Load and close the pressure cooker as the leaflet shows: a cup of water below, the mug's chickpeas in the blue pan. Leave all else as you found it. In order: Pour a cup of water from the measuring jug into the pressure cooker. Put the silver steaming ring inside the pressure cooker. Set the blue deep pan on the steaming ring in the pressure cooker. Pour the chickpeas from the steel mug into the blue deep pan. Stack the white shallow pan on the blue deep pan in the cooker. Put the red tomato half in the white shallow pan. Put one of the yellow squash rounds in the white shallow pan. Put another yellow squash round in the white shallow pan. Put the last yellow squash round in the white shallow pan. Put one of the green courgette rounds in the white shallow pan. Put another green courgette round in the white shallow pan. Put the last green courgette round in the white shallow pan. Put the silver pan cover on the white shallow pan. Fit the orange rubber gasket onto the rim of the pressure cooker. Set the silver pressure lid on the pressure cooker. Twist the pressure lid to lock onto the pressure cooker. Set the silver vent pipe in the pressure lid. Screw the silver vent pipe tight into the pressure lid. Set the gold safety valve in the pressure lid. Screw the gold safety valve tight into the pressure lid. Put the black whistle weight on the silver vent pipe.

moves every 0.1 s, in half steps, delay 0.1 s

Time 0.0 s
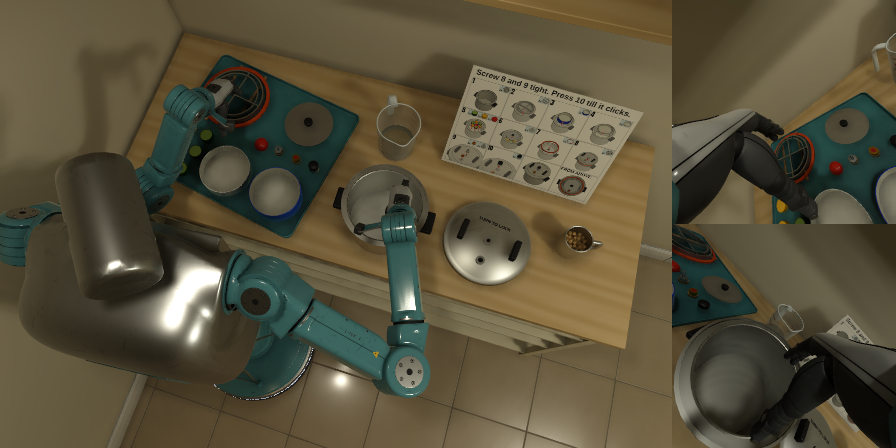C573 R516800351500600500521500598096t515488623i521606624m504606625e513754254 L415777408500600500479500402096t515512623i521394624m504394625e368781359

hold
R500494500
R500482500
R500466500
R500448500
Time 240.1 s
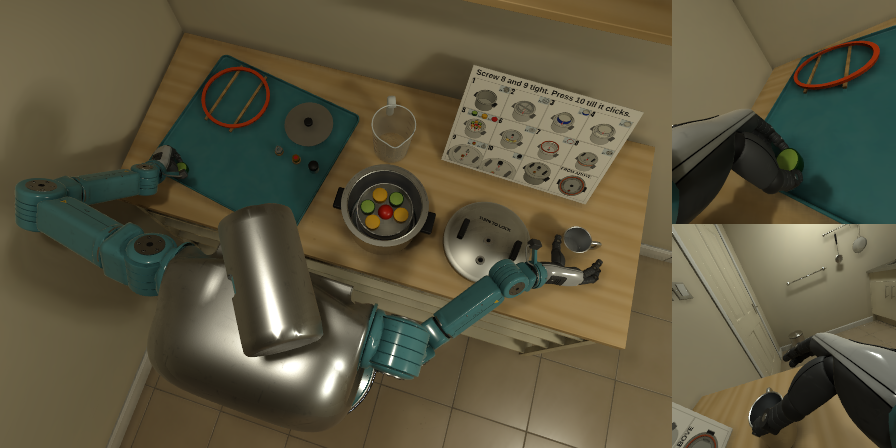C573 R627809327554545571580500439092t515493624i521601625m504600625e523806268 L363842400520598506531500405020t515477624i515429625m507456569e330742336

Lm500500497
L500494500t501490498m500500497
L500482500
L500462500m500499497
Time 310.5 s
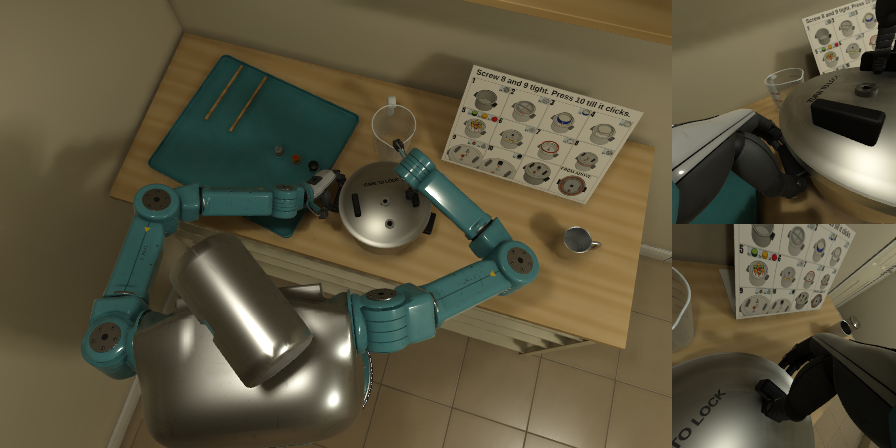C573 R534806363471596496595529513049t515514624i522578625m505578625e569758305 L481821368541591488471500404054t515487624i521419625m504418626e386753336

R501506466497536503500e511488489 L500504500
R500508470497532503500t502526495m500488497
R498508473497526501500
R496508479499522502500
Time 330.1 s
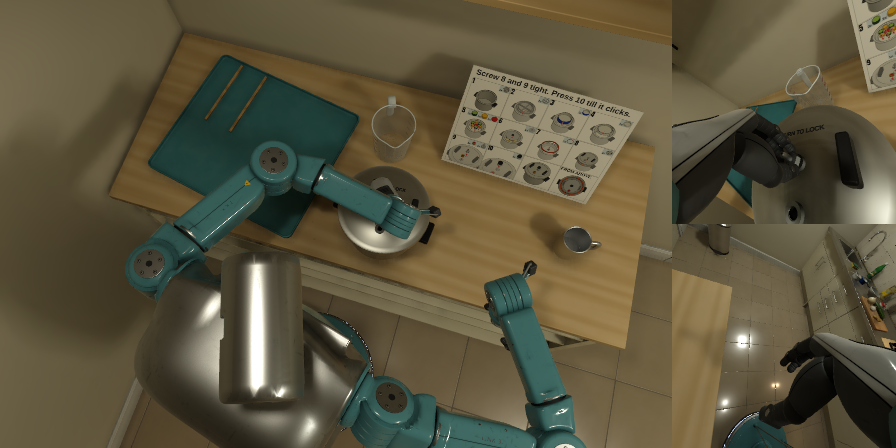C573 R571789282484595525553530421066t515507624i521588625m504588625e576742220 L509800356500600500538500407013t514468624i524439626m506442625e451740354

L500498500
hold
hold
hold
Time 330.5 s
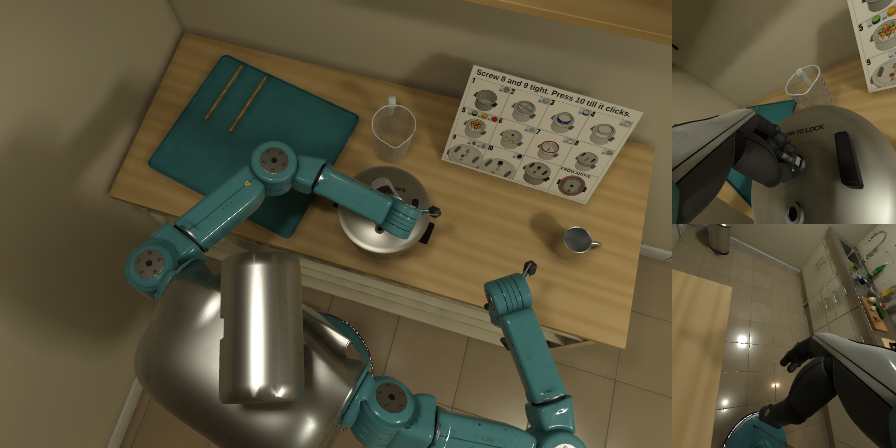C573 R571789282484595525553530421066t515507624i521588625m504588625e576742220 L509800356500600500538500407013t515469625i524440626m506442625e451740353

hold
hold
L497500501t504484495m500503498
L497500501499508502500
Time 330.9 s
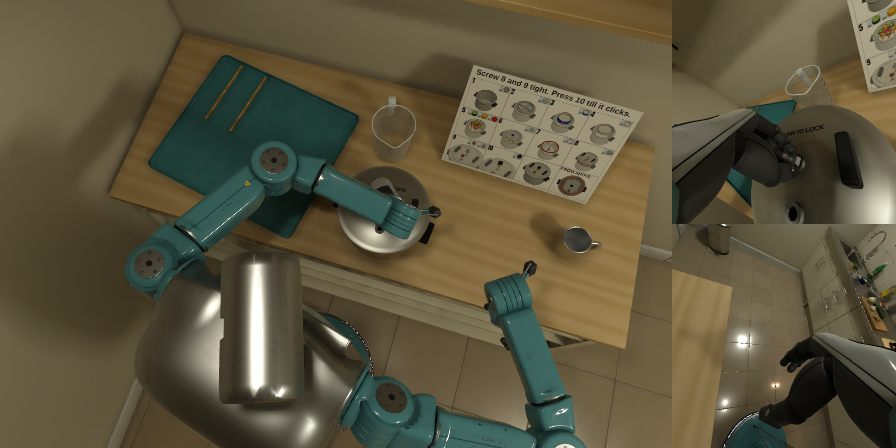C573 R571789282484595525553530421066t515507624i521588625m504588625e576742220 L509800356500600500538500407013t515469625i524440626m506442625e451740353

L497500501499542502500
L498500504500580500500
L498500504500598500500e431490552
L498500504500602500500
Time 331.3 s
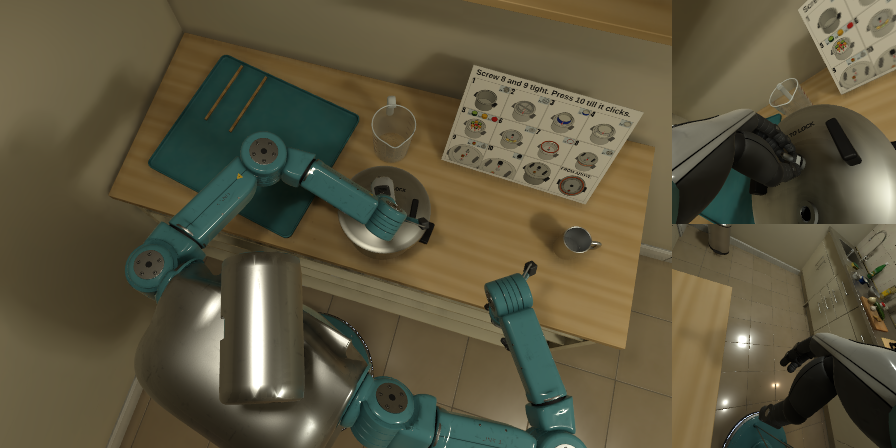C573 R571789281484595525553530421066t515507624i521588625m504588625e576742220 L509800356500600500500500400013t516469625i524439626m506442624e445738358

L499500502500604500500
L499500502500604500500
L499500502498604499500e422484532
L500500500498602499500
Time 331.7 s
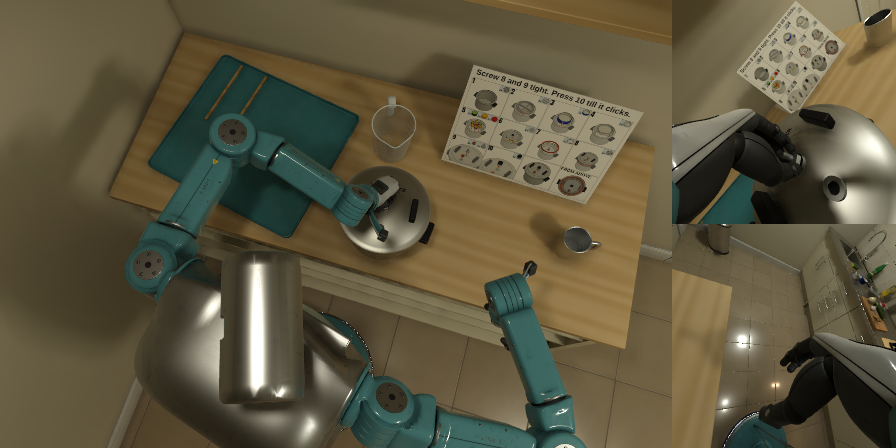C573 R571789282484595525553530421066t515507624i521588625m504588625e576742220 L509801356499600500425500434013t517468624i524438626m506442624e425735369

L500500500500596500500t501485495i497513496m500502500e450476516
L498502499499590502500
L498502499497582501500
L500502500498574499500
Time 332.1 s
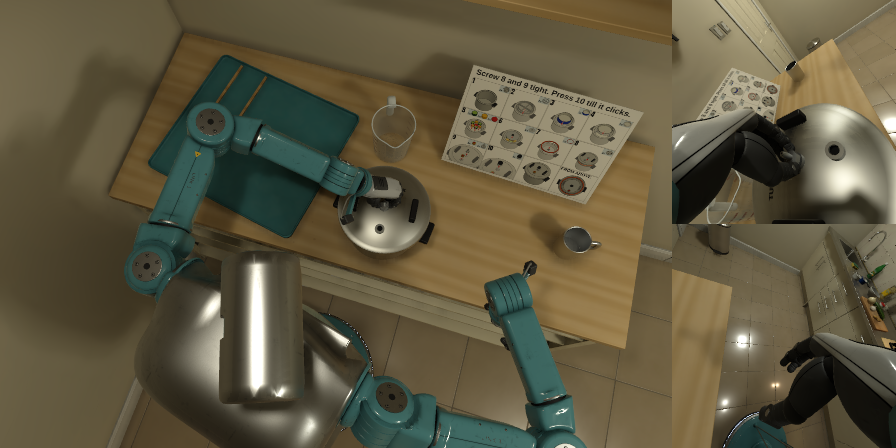C573 R571789282484595525553530421066t515507624i521588625m504588625e576742220 L509800356499600501401499486013t517467624i524437626m506441625e419731371

L500502500498568499500
L500500500499568502500e505548498
L501500498499574502500e515580491
L499502497497580501500t501487496i498514495m500504498
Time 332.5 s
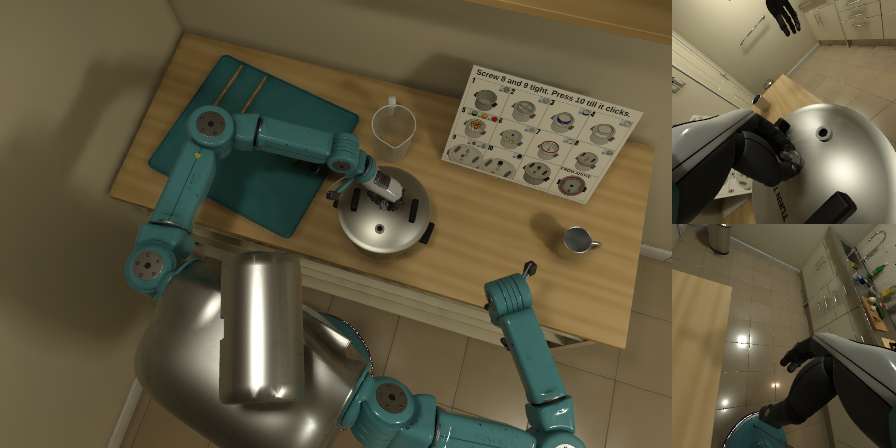C573 R571789281484595525553530421066t515507624i521588625m504588625e576742220 L510800357500600501407499536013t516467624i524438626m506441625e418734371

L498502499498588499500
L499502497500594500500
L497500497500566500500
L496500498
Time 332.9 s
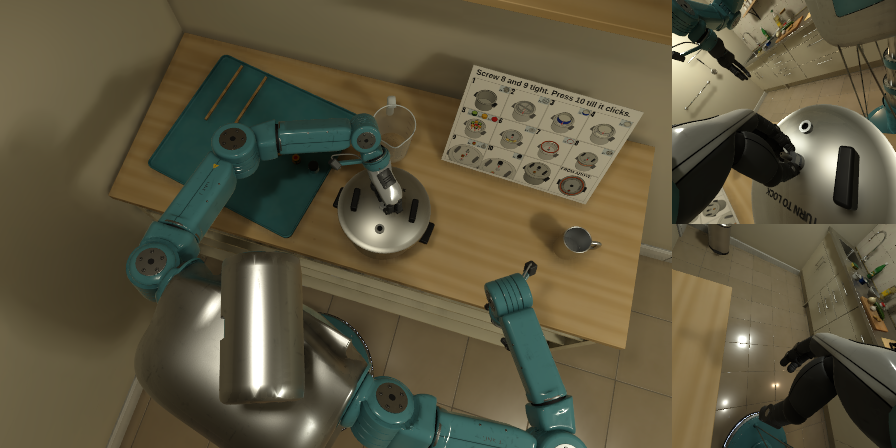C573 R571789281484595525553530421066t515507624i521588625m504588625e576742220 L510801356500600500445501584013t515468624i524439626m506441625e429745366

hold
L496500500501500503500
hold
hold
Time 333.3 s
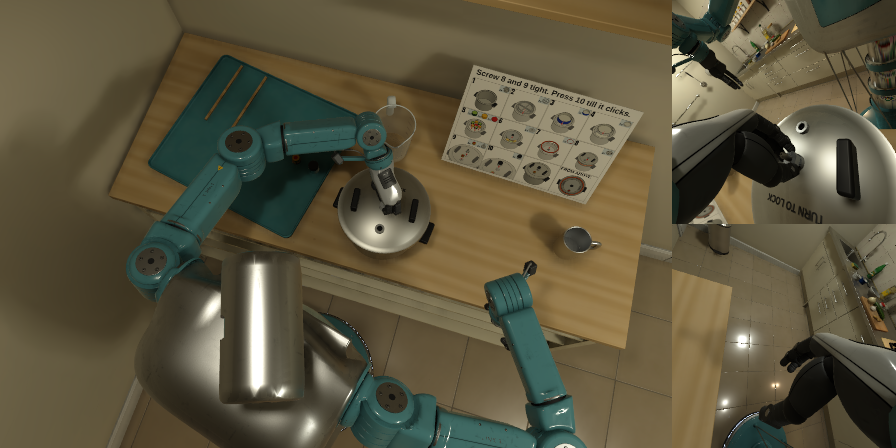C573 R571789282484595525553530421066t515507624i521588625m504588625e576742220 L510801356500600500450501587013t514468624i524439626m506441625e432746365

L496496500
L496494500t504485495
hold
L496494500
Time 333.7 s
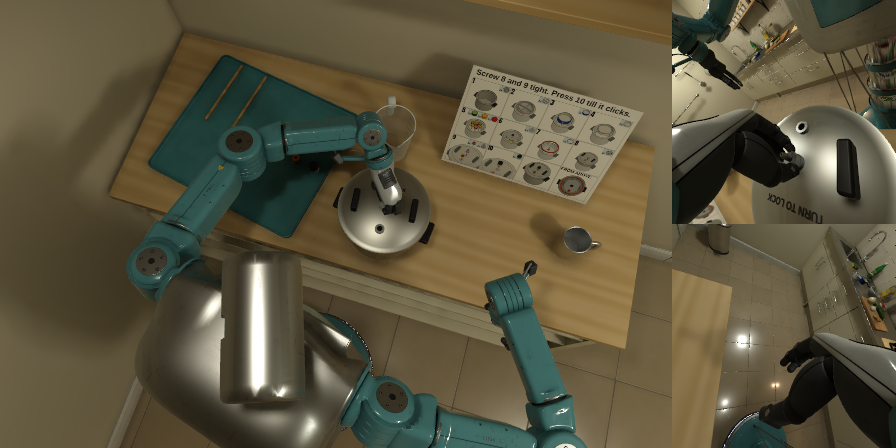C573 R571789282484595525553530421066t515507624i521588625m504588625e576742220 L510800356500600500450500587013t514468624i524439626m506441625e432746365

hold
hold
hold
L496498498t502493498i499506498m500502499
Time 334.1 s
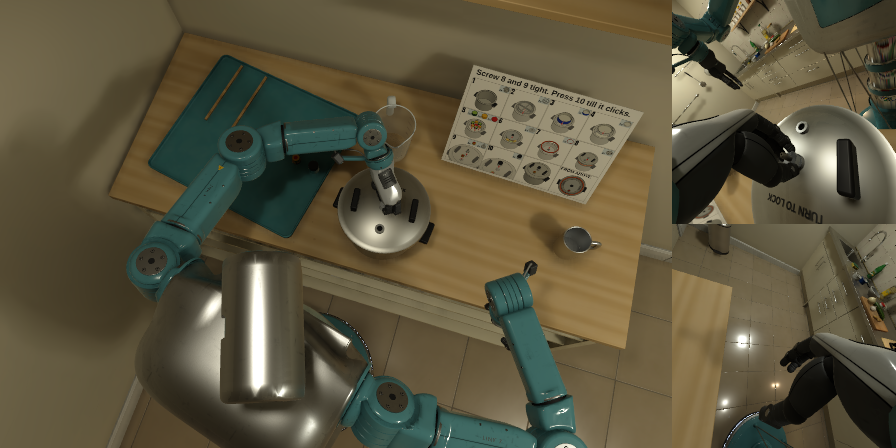C573 R571789282484595525553530421066t515507624i521588625m504588625e576742220 L510800356500600500450500587013t514468624i524439626m506441625e432745365

L494500498502492501500t501500500i500501500m500501500
L494502498502458501500t500501500i500499500m500499500
L494502500501422503500t500501500i500498500m500498500e429484531
L494500500500410500500t501501500i500497500m500497500
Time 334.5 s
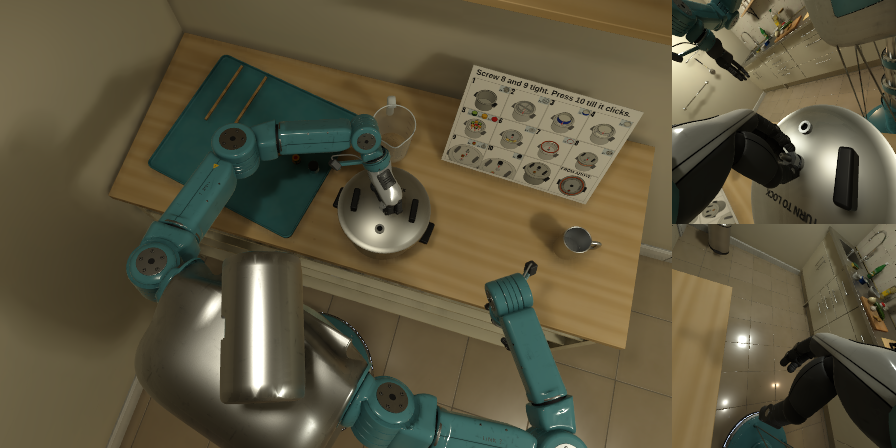C573 R571789282484595525553530421066t515507624i521588625m504588625e576742220 L510801356500600501434499576017t513470625i524438626m506439626e429746366

L498500499498414499500t501502500i500497500m500498500
L501500498498418499500t501507500i500492500m500493499
L501500498498422499500t501506500i500494500m500493499
L501500498501424498500m500493499
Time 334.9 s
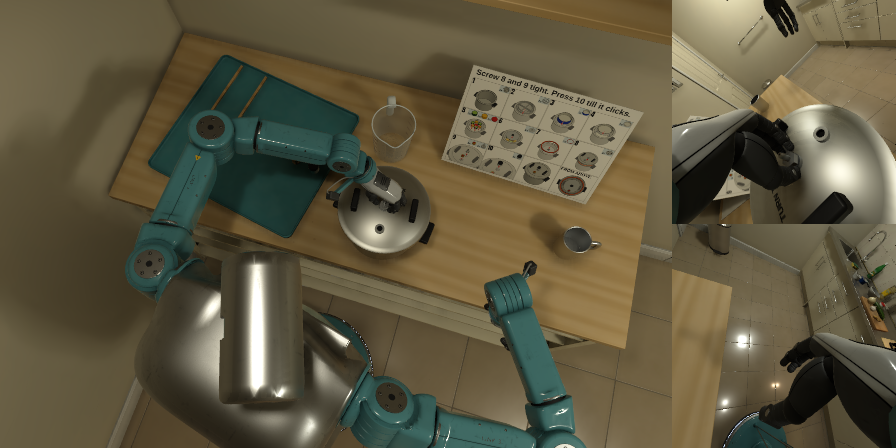C573 R571789282484595525553530421066t515507624i521588625m504588625e576742220 L509801356499600500402499517030t515475625i524431626m506431625e417737372

L500500500500422500500i500499499m500498500e503500499
L503500499501416498500m500501500
L503500499501410498500
L503498499501402498500
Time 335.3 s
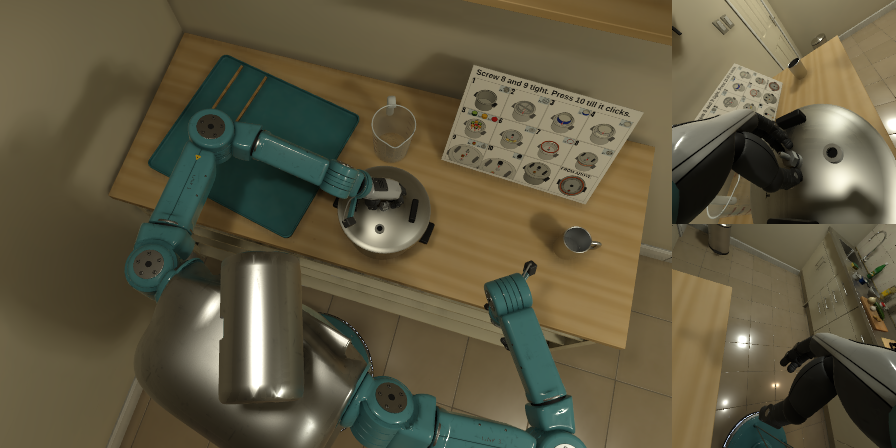C573 R571789282484595525553530421066t515507624i521588625m504588625e576742220 L509801356499600500406499467032t515476624i524430625m506429625e418738371

L504498502501398498500e566516476
L504500502501396498500
L502500501500396500500
L500500500499396502500e582520454
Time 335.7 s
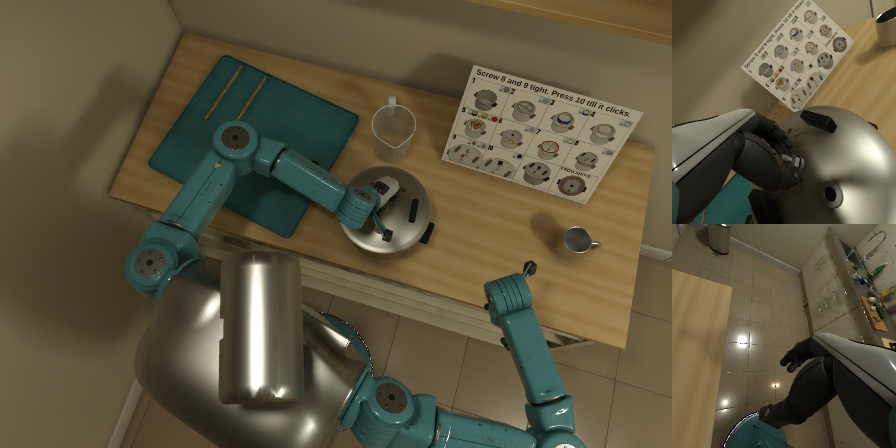C573 R571789282484595525553530421066t515507624i521588625m504588625e576742220 L510801356500600500453500412032t515477624i524430625m506430625e430742367

L500500500501396503500
L500502500501396503500e576516443
L499502497502412501500
L499500497500452500500
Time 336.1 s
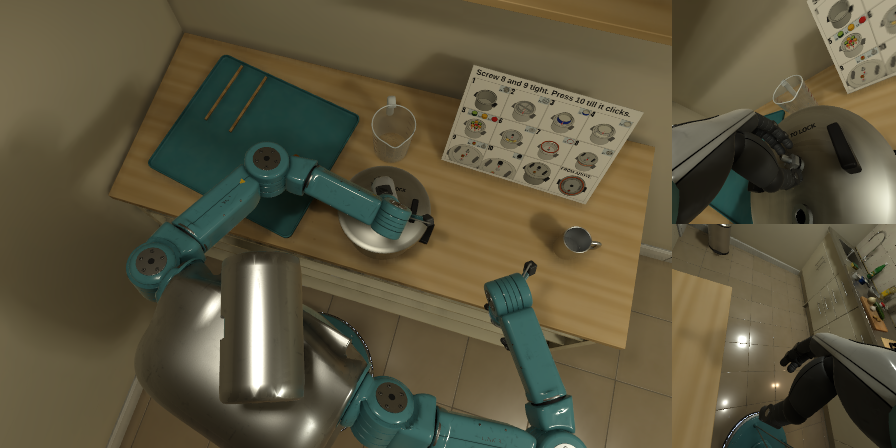C573 R571789282484595525553530421066t515507624i521588625m504588625e576742220 L510801356500600500525500403032t515477624i524430625m506430625e446747356

L500500500500486500500e510496491
hold
hold
Lt500495500i500504500m500504500
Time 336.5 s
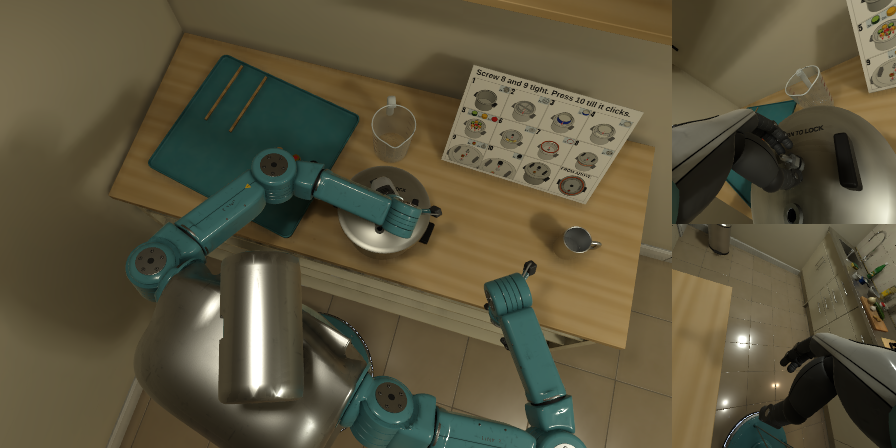C573 R571789282484595525553530421066t515507624i521588625m504588625e576742220 L510801356500600500538500407032t515477624i524430625m506430625e450747352

hold
Lt500495500i500504500m500505500
Lt500495500i500504500m500505500
Lt500496500i500504500m500505500
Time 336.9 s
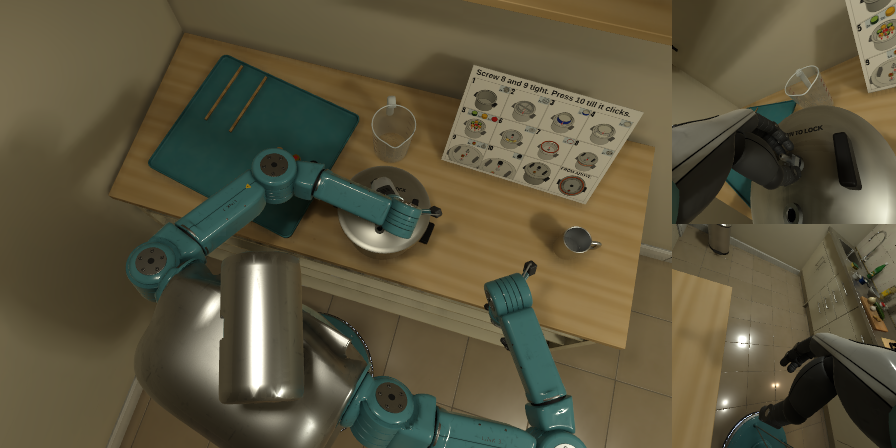C573 R571789282484595525553530421066t515507624i521588625m504588625e576742220 L510801356500600500537500407022t515471625i524434625m506435625e450747352

Lt500501500i500504500m500505500
Lt500501500i500504500m500505500
Li500504500m500499500
Li499505500
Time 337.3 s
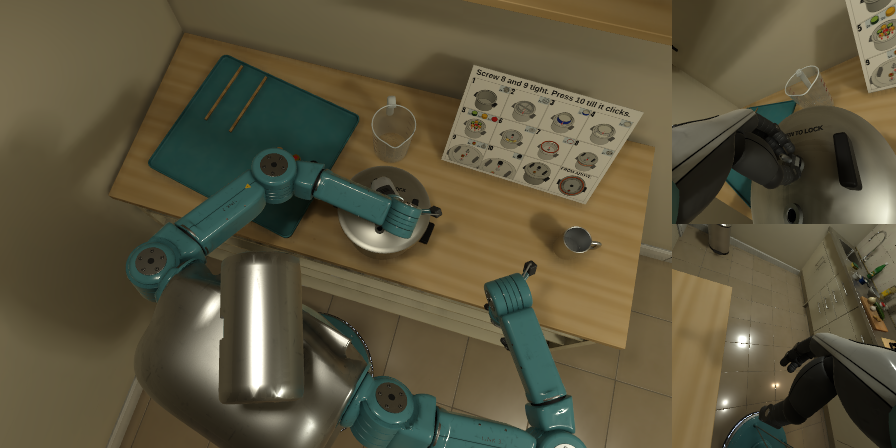C573 R571789282484595525553530421066t515507624i521588625m504588625e576742220 L510801356500600500537500407019t515472625i524438625m507439626e450747352

Lt500496499i499500500m500502499
Lt501490498i499503499m500506499
Lm500506498
Lt501490497i499505498m500506498
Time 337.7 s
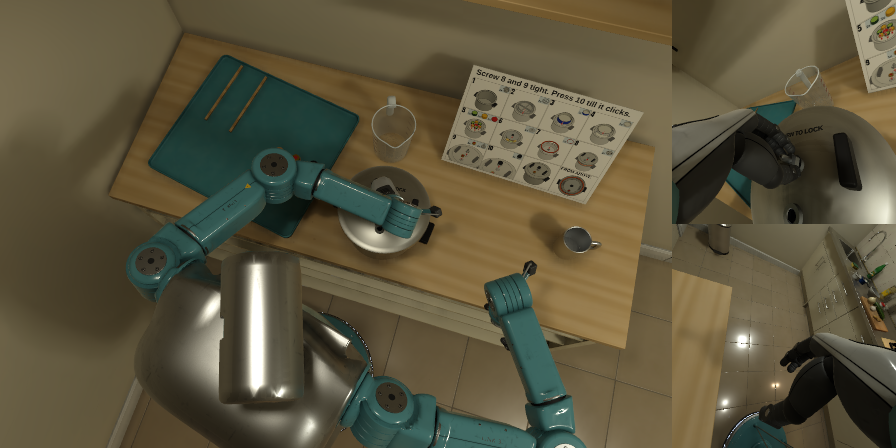C573 R571789282484595525553530421066t515507624i521588625m504588625e576742220 L510800356500600500537500407017t515470624i524439626m507439626e450747352

Lt501489497i499506498
L500500500500514500500t501488497m499506498
L500500500500554500500
L500500500500588500500
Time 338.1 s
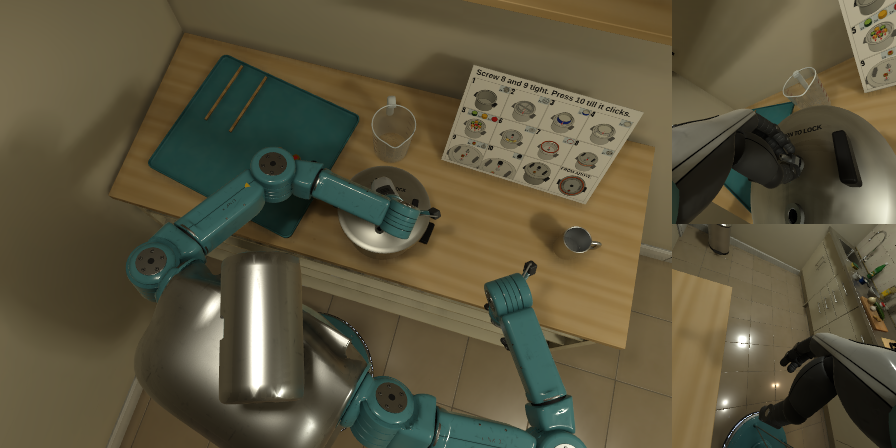C573 R571789282484595525553530421066t515507624i521588625m504588625e576742220 L510801356500600500529500404015t515469624i524439625m506439625e449747353

L500500500500600500500i499506498m500506497e432474554
L498500499500602500500t501486496i499507498m500507497
L499500497499602502500t501485495i498508497m500507497e420474547
L499500497497602501500t501484495m500507497
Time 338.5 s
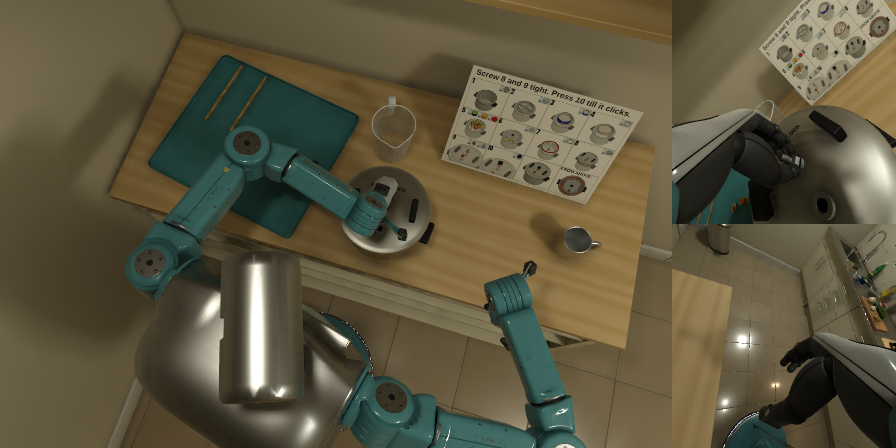C573 R571789282484595525553530421066t515507624i521588625m504588625e576742220 L510801356500600501458500409015t515469624i524439625m506440625e436742364

L499500497497604501500i498509497e424482531
L498502499498602499500m500508497
L496502498498600499500e452474517
L497502497497596501500e472462510
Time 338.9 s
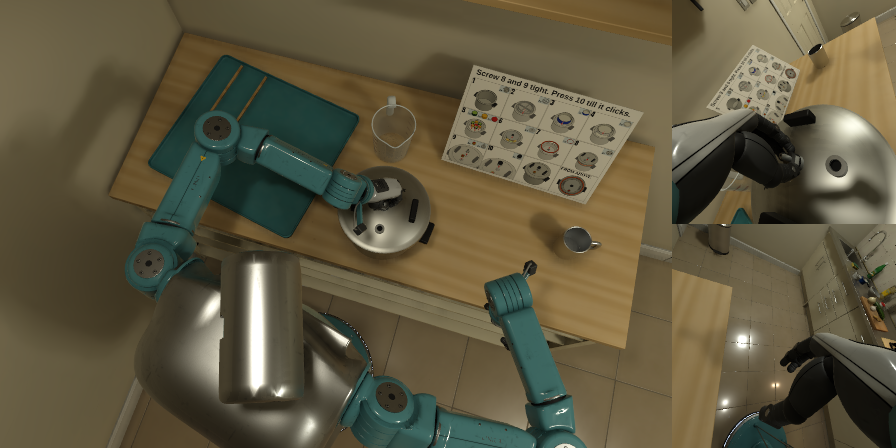C573 R571789282484595525553530421066t515507624i521588625m504588625e576742220 L510801356500600500408500462014t515468624i524439625m506440625e421738370

L496502498499584502500
L498500499498574499500
L498502499499572502500
L498500499499574502500e512554492
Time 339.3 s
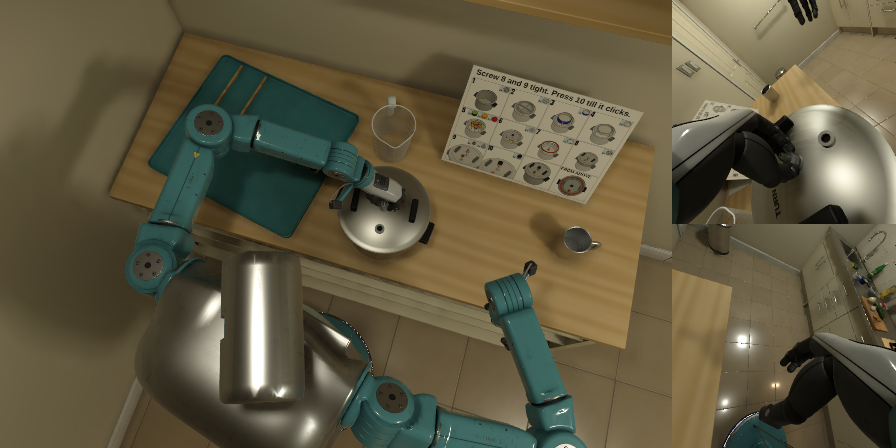C573 R571789282484595525553530421066t515507624i521588625m504588625e576742220 L510801356500600501404500527014t515468624i524438625m506439626e418735371

L498500499497576501500
L496502500497582501500
L496502500499594502500
L496500498499576502500
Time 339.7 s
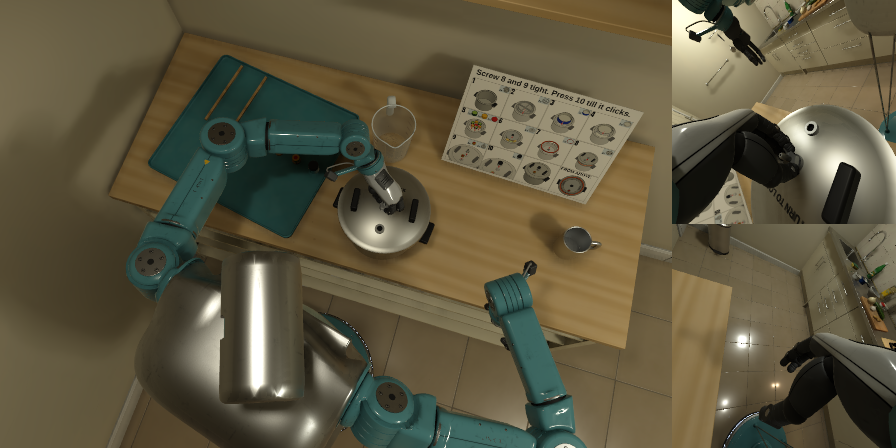C573 R571789282484595525553530421066t515507624i521588625m504588625e576742220 L510801356501600500430500571014t515468624i524438625m506439626e423744369

L496500498499538502500
hold
hold
Lt502487496m500509496
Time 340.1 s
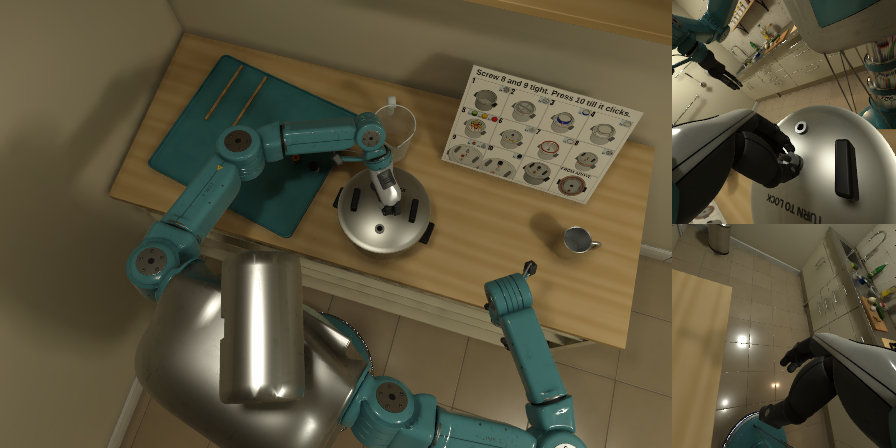C573 R571789282484595525553530421066t515507624i521588625m504588625e576742220 L510801356501600500450500587014t514468624i524439625m506439626e432746365

Lt501494498i499504499m500504498
L494500498499492502500t501500500i500499500m500499500
L494500498501458503500t500501500
L496502498501422503500t501501500i500498500m500498500
